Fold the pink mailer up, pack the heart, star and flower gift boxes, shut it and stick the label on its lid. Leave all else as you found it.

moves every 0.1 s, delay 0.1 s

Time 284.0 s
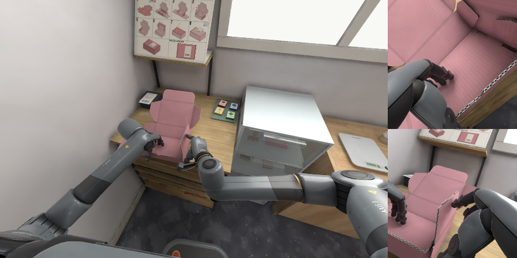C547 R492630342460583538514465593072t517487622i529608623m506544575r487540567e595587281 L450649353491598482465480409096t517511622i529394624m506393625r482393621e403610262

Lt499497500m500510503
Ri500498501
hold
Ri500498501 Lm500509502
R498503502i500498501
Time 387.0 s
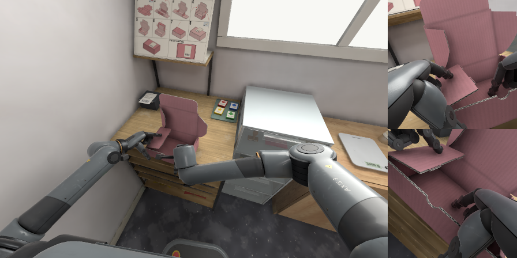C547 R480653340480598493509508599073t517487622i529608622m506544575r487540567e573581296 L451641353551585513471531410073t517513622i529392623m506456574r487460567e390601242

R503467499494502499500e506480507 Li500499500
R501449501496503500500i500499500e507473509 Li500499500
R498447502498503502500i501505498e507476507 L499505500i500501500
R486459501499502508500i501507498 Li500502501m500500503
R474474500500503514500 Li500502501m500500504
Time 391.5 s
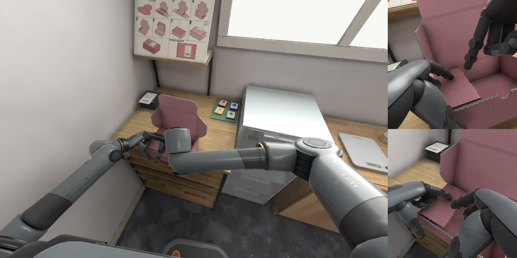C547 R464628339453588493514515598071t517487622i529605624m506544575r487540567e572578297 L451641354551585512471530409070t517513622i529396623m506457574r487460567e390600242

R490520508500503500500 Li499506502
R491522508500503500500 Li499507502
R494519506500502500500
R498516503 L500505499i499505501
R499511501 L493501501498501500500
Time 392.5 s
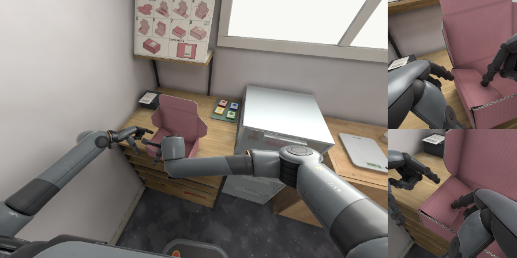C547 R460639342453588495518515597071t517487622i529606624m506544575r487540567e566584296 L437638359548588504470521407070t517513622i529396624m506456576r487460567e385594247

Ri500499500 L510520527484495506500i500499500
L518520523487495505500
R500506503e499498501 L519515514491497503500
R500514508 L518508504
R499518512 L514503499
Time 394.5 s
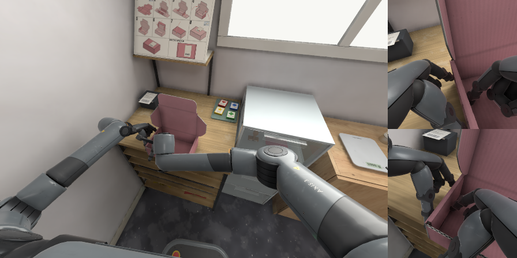C547 R452647352453588496521516597067t517487622i528597626m506544575r487540567e552584296 L444648369541590487476497403071t516515620i529397624m506457575r487460567e391596267

R491505500 L510501496t507499500
R491509498 Lt507501500
R491513497 L510501497t508504498i500498499
R491515498 Lt509505498
R491513498i500502499
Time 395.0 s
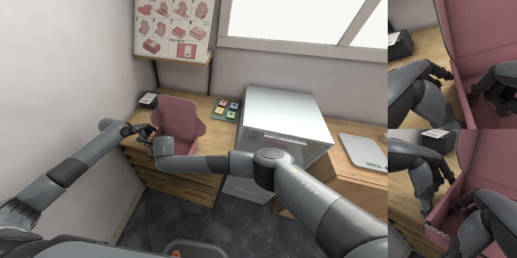C547 R451650353453588498523514596067t518486621i528595626m506544575r487540567e550587295 L444648370541591488477497403071t514513620i529395624m506457575r487460567e391596267

Ri500503499 Lt510504499
Lt511505499
Rt498503501
Ri500501500 Lt512505499
Rt498504501
Rt498505501i500500501 Lt513504499
Lt513504498
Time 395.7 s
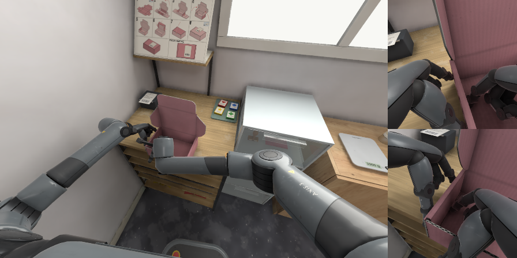C547 R451651353453588498523514596068t517486621i528596626m506544575r487540567e549587295 L444648370541591487477497403071t514514621i529395624m506457575r487460567e391596267

Rt498503501 Lt514504498i500497499
Rt498502500i500502499
Ri500504498 Lt514505499
Ri501506498 Lt514505498
R492506499t499502500i501508497 Lt515506498i500499499
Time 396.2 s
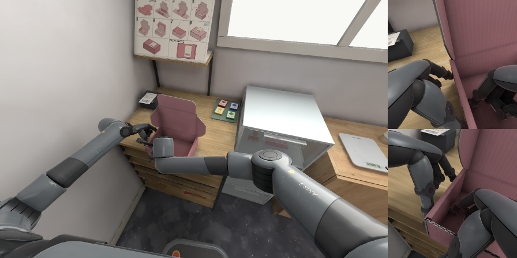C547 R451652353454589498523514596064t517490622i528595627m506544575r487540567e549587295 L444648370541591487476497403071t515513621i529394623m506457575r487460567e391596267

Rt498502500i501510496
Ri501511496
Ri501513495 Lt515505498
Rt499501500i501514495
Ri502516494 Lt515505498
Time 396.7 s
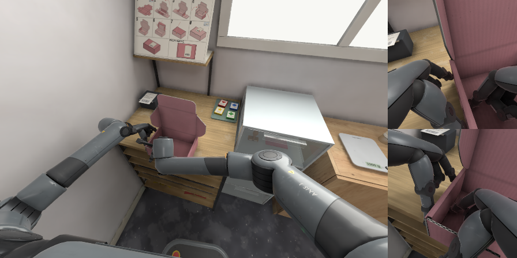C547 R451652353453588498523514596063t516491622i528597626m506544575r487540567e549587295 L444648370541591487476497403071t516513620i529395624m506457575r487460567e391596267

Ri502517493 Lt516505498
Ri502518493
Rt500500501i502518493
Rt501497500i502518492 Li500498499
Rt501496500i502517492 Li500498498
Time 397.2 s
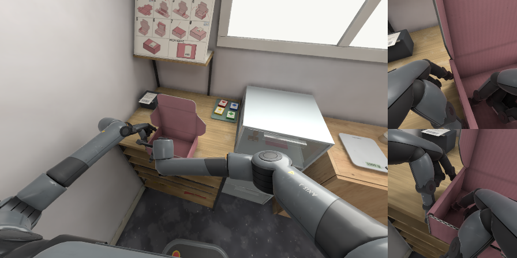C547 R451652352453588499523513597066t516491622i529602625m506544575r487540567e550588294 L444648370540591487476497403070t517512621i529393623m506457575r487460567e392596267

Ri502517492
Rt500498500
Ri502516492 Li500499499
Li500499499
Ri502517492 Li500499499
R494502502 L512501495499500498500i500499499
R495498503498494501500 Li500499499
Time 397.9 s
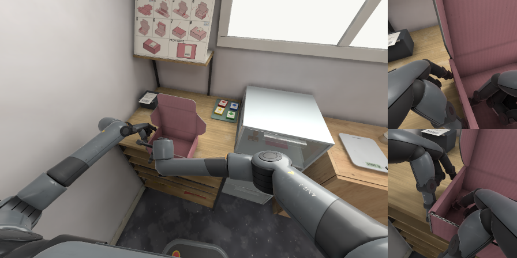C547 R451652352453588499523513596071t517487622i529605624m506544575r487540567e550588294 L444648370540591487477497403070t517510622i529392623m506457575r487460567e392596267

R496496505498493501500 L512501496499499498500
R498496507498490501500 L513501497499496498500
R501497509499487501500 L514502499499494498500
R502498510499486501500i501513494 L515503500499493499500i500501500
R502499510499486502500e505488507 L515503501500492499500t512508497i500501500
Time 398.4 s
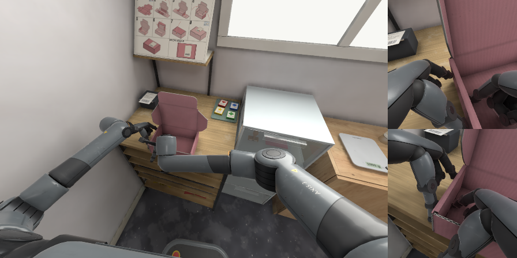C547 R453652354454589493515515598072t517487622i529607623m506544575r487540567e553585296 L445647372542590491485496401070t519510622i529391622m506457575r487460567e393598267

R502498510500486502500i501512494 L516502501500492498500t511508497
R502498509500486502500 L516501501499493498500i500501500
R501498509500485502500i501512494 L516501501499493499500t510508497i500501500
R500498508500486501500i501511495 L516501502500493499500
R497498504 L515502500500496498500t509508496i500502500
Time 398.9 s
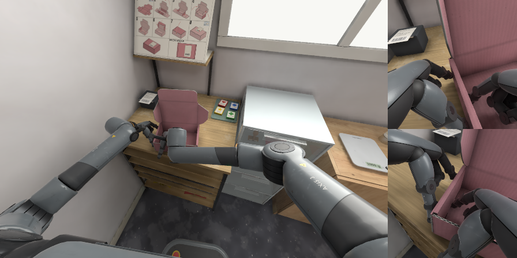C547 R459652360455588486498515599072t517487622i529606623m506544575r487540567e557581298 L447648375543590498502497400070t520510622i529392622m506457575r487460567e397602266

R496498500499493502500i501509496 L510502498t509507497e501501500
R502495497i501507497 L501500498
R510493497499494501500i500505498 L493499498t508507497
R520492498497496498500i500501500 L486498499t504504498i500499499
R527492499494497494500i499495503 L481492499501502501500t494499501i500497499
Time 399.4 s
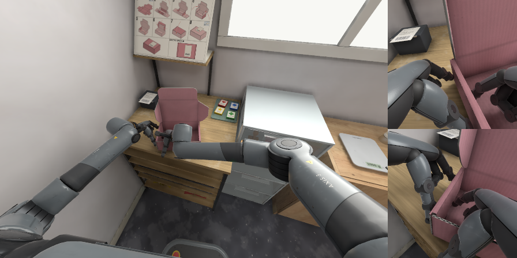C547 R463650359456588482492517598074t517487622i530611620m506544575r487540567e562578299 L446647375544590498504496400074t527517619i529397624m506457575r487460567e395601266

R529491499490497490500 L478479494504505502500t490497502i500497499
R531490499488497488500i499496502e505471509 L476469490507508502500t491497502
R531490499488497488500e502474508 L474464491509511502500t495498501
R531492499488497488500 L475463495509512502500i500499500
R528496500488498488500 L477465501509512502500
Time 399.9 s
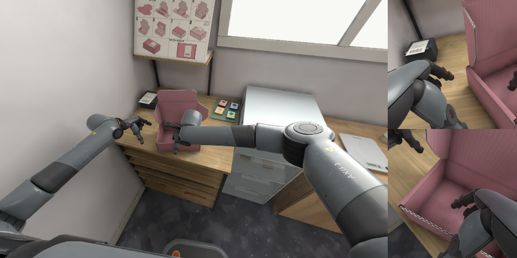C547 R480645359474589463492536593071t517487622i529606624m506544575r487540567e566565303 L433633372541591503490508401071t517514622i529396624m506457575r487460567e384590260

R523502501490498490500 L481471504508511502500
R512510500 L489485503505506501500
R504514500 L496496501
R501510500
R502510498
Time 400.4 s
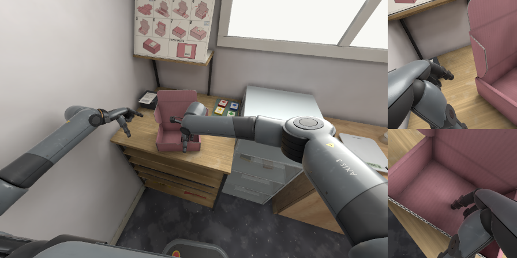C547 R487647359484588455494545589070t517487622i529603624m506544575r487540567e564565303 L426623373540591508478518404071t517514622i529395624m506457575r487460567e382585260

Ri500503499
hold
hold
Ri500505498
hold
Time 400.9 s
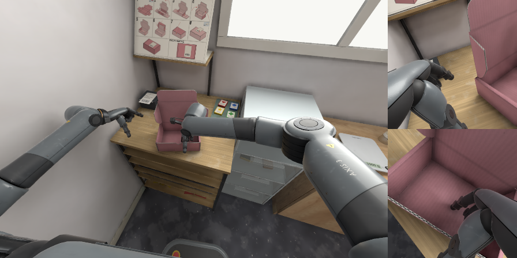C547 R487647360483588456494544590070t517487622i529603625m506544575r487540567e564565303 L426623373540591508478518404071t517514622i529395624m506457575r487460567e382585260

Ri500506498
R501509498
Ri501506498
Ri501507497
hold
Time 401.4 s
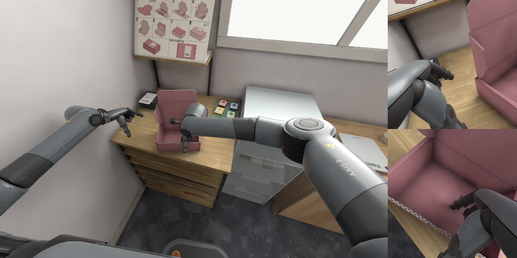C547 R487647360483588456494544590070t517487622i529603625m506544575r487540567e564565303 L426623374540591508478518404071t517514622i529395624m506457575r487460567e381585260

Ri501508497
hold
Ri501509496
Ri501509496
hold
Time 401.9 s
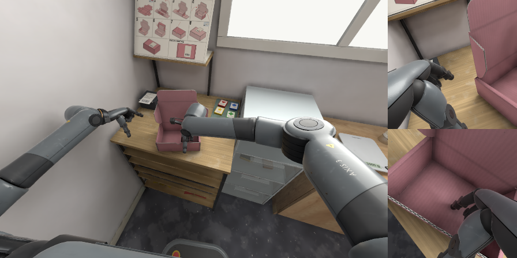C547 R487647359484588456494544590070t517487622i529603624m506544575r487540567e564565303 L426623373540591508478518404071t517514622i529395624m506457575r487460567e382585260

Ri501510496
hold
hold
Ri501510496
hold
Ri501511495
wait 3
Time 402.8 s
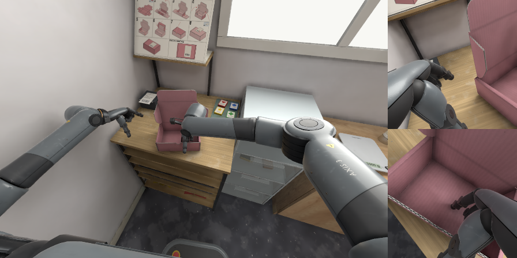C547 R487647359484588456494544590070t517487622i529604624m506544575r487540567e564565303 L426623374540591508478518404071t517514622i529395624m506457575r487460567e381585260

hold
Ri501512495
R503508503494499498500 L509503501499498500500
R505507510488497497500 L529506498499494500500
R506506515485495497500i501513494 L539506494500492499500
R506507513485495498500 L532506492
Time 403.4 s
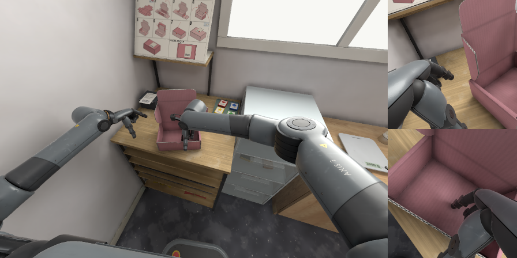C547 R489646363487584447491553585074t517487622i530612621m506544575r487540567e556566304 L436624372539591510485517403071t517514622i529395624m506457575r487460567e384589259

R505508509486496498500i500504498 L523506490500498500500
R505509503489497497500i500505498 L522504491502499498500
R504510498492499497500i501506497 L526502494505501494500
R504511496 L529499503507502492500
R504512494495500498500 L527497513507502491500
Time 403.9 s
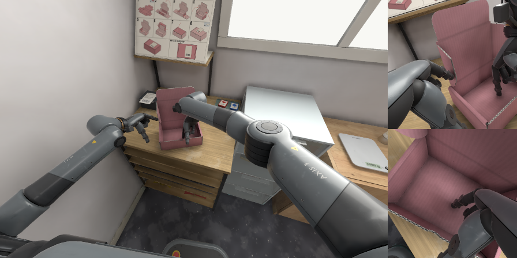C547 R489644367490578438487561578072t517487622i529607623m506544575r487540567e541567303 L451625368546587517487525404071t517514622i529395624m506457575r487460567e389597255

Ri501507497 L522496522507503491500
Ri501506498 L517496529507503492500
L512498532506502493500i500498499
Ri500505498 L508501534506501494500
Ri500504498 L505505533505501495500
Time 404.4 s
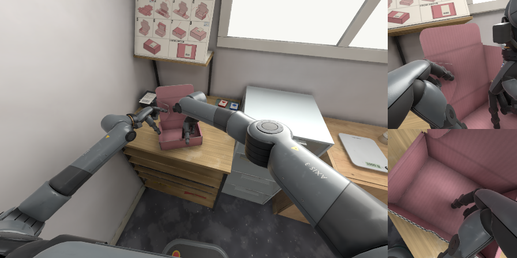C547 R489644367490578439486560579071t517487622i529606623m506544575r487540567e542567303 L460622382558577525488539409070t517514622i529397624m506457575r487460567e395601266

Ri500503498 L502507530503501497500i500496499
Ri500501499 L500507522502501498500
Ri500499500 Li500496498
Ri499497502 L500502504
Ri499495502
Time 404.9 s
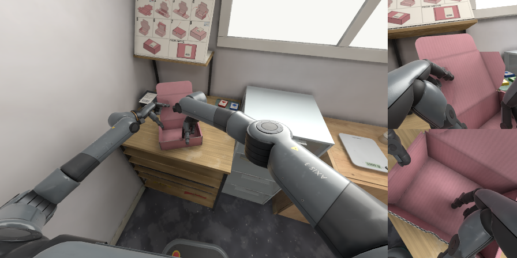C547 R489645367490578439486560579071t517487622i529605623m506544575r487540567e542567302 L460624390562574527488543410070t517514622i529397624m506457575r487460567e396599272

Ri499493503
Ri499491503 Li501494497
Ri499490503 Li501493497
Ri499490502
Li501492497
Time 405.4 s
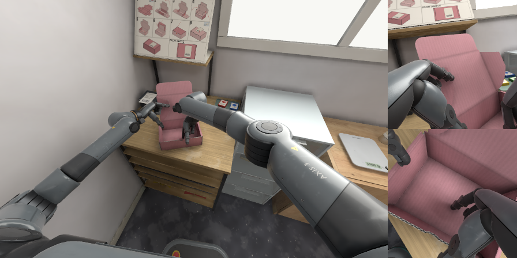C547 R489645367490578439486560579068t517487622i528600625m506544575r487540567e542567302 L460624390562574527488543410070t517514622i529397625m506457575r487460567e396599272

Ri499493501
L499500492498499502500i501492497
L495497473494498505500
L489496461492497508500
Ri500501500 L483498459491497510500i500500499
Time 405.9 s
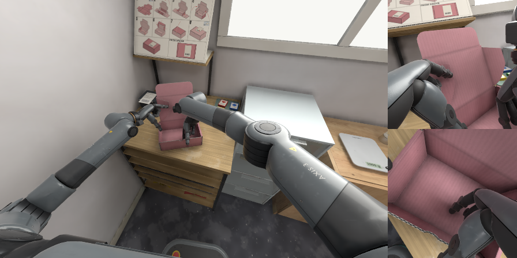C547 R490646366491577437487562578064t517487622i528591626m506544575r487540567e541568302 L458623380556580523488536408074t517513622i530389622m506457575r487460567e393600264

L481502462489497510500i500502500
R501506496i500504500 L481504466486498510500i500502501
Ri500505500 L485505469485500509500i500503502
Ri500506499 L491504471485501508500
Ri501508498 L501505475485501509500i499503501
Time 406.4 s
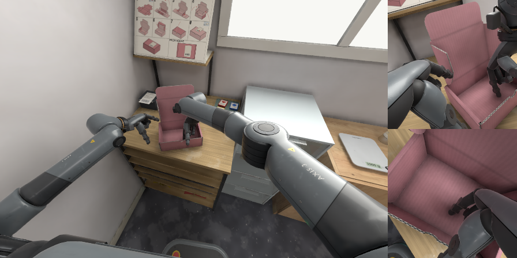C547 R490646366491577436487562577063t517487622i527589627m506544575r487540567e540568302 L449625361541591505486511402072t517514622i529393623m506457575r487460567e384592255

Ri501509498 L511506483486500511500
Ri501509498 L522508493488498512500
Ri501509498 L531510502491496513500
Ri501510498 L528508506495496511500
Ri501509499 L515504504498498506500
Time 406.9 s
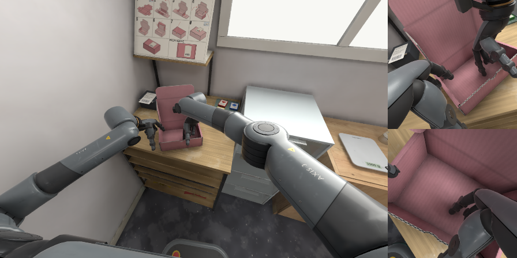C547 R489646366491577436487563577063t517487622i528590626m506544575r487540567e540568301 L459629356521597488490490401072t517514622i529394623m506457575r487460567e389592268

R502506496i501508499
Ri501510499
Ri501511498
hold
Ri501512497
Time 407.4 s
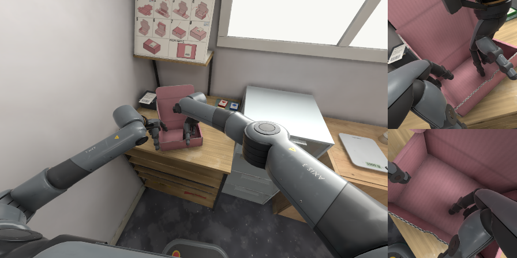C547 R490645366491577436487562577064t517487622i528591627m506544575r487540567e540568302 L460629357520597488491489401072t517514622i529394623m506457575r487460567e389592270

Ri501513497 L500500501
Ri501514497
Ri501514496
R501507497i501515496
hold
hold
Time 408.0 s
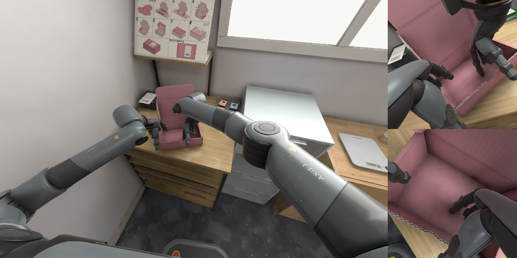C547 R490646366491577436487563577064t517487622i528592626m506544575r487540567e540568302 L460629357520597488491490401072t517514622i529394623m506457575r487460567e389592270

R502499497501501500500
R503492494505501501500e547489508
R505487493507501502500i501509498e548485506
R505482492507501503500e541485502
R505475491510501504500i500500501e545482498
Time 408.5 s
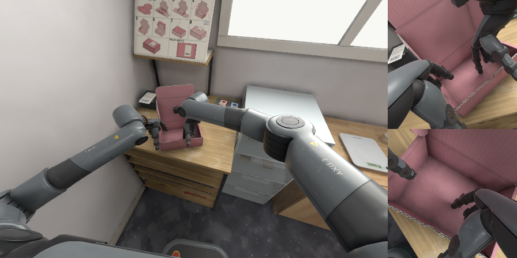C547 R491642363489581443487556582071t517487622i529606623m506544575r487540567e559562303 L460629356520597488491489401072t517514622i529394623m506457575r487460567e389592269

R507471491514502505500e549479495 L501502500499500501500
R514472492515502506500e549481491 L511510505493500503500
R523477493514501507500e549486486 L522518510486499506500
R534484497514501508500 L527521512483498507500
R542489500514501508500 L527522512483498507500
